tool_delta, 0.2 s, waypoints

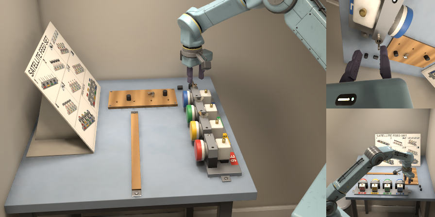R 92 593 1244, 0 100 0, -79 0 -62, 40. Base. Camera 692, 0 49 87, 100 1 0

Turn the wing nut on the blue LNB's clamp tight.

R509480500500500505500 B500500500
